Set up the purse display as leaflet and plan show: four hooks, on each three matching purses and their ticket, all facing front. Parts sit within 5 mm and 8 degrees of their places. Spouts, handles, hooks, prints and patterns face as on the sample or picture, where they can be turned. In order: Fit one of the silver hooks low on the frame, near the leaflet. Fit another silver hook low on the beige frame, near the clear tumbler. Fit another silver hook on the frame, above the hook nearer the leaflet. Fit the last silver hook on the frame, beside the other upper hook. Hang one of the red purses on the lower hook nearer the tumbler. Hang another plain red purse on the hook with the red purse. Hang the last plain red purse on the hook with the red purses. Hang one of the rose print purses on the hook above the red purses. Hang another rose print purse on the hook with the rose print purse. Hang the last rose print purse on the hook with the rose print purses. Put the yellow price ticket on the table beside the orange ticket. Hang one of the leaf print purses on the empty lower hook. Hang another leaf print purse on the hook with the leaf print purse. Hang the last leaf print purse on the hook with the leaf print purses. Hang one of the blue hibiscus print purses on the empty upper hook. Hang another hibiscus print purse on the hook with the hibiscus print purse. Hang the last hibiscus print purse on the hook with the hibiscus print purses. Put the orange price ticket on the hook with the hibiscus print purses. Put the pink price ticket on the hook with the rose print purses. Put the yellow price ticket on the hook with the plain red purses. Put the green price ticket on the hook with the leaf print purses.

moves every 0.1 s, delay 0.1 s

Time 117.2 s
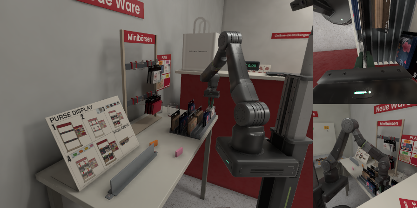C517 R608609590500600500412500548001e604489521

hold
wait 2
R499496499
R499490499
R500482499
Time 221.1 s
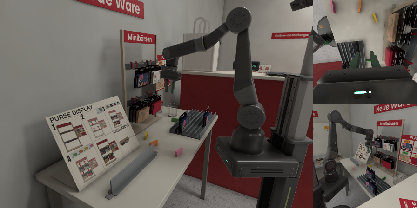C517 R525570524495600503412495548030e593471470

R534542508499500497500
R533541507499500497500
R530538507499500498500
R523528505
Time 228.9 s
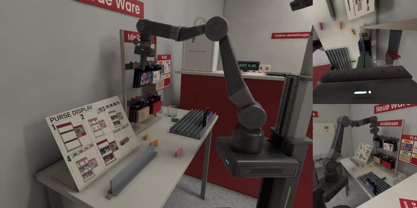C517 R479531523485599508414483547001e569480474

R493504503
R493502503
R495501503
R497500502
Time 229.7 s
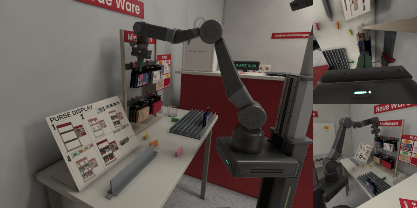C517 R475533525485599508414483547001e565482475

hold
hold
hold
hold
hold
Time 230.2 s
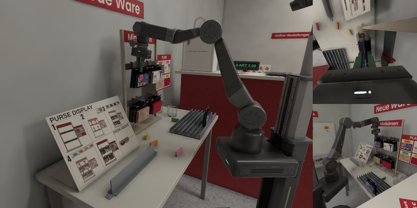C517 R475533525485599508414483547014e565482475

hold
hold
R501495498
R502490496
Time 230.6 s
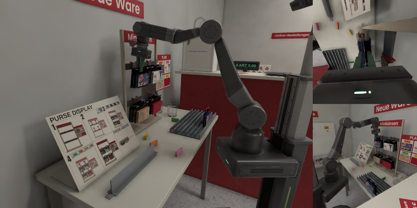C517 R475533525485599508414483547014e565482475

R504484494
R507479491
R515480487
R526486484500500500516
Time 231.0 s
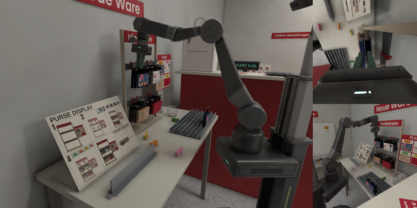C517 R477525522485599508414483547014e568480473

R537497486500500499500
R543508490499500498500
R545518500499500498500
R544525509499500498500
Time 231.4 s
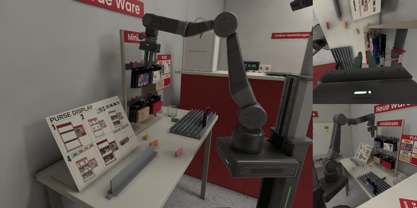C517 R493526517486599507413485547030e584473469

R544529514499500498500
R544530516499500498500
R544530516499500498500
R544530515500500498500
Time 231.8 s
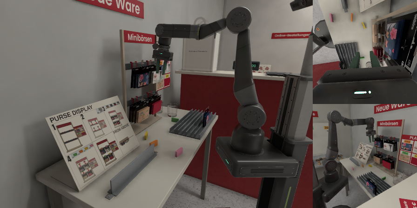C517 R512539524489599505413487547030e595470468

R544530515500500498500
R544530515499500498500
R543530515499500498500
R543530515499500497500
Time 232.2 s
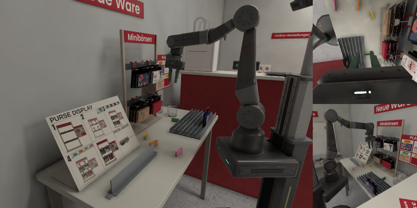C517 R531553530491600504413490548030e602469467

R543530515
R543531515500500498500
R544530515500500498500
R544530515499500497500
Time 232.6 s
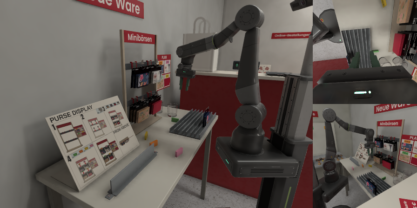C517 R550567537494600503412493547030e604469469

R543530515
R542531516500500498500
R543530515500500498500
R543530515499500497500
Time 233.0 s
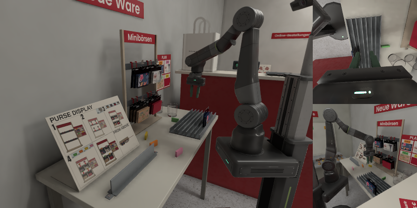C517 R569580544497600501412496548030e604470475

R542529514
R538527513500500498500
R529520509
R518512506
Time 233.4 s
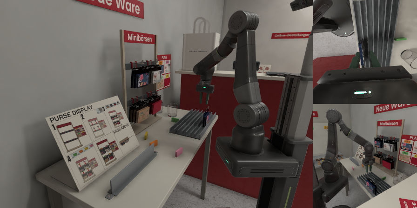C517 R586593551499600500412499548030e603472485

R508506502500500499500
R502501500
hold
hold
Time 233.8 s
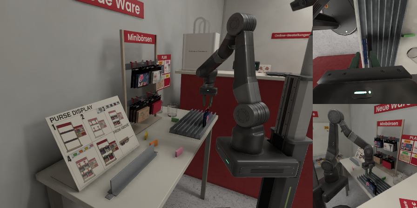C517 R590595552500600500412500547030e603472486

hold
hold
R499500499
R498500498
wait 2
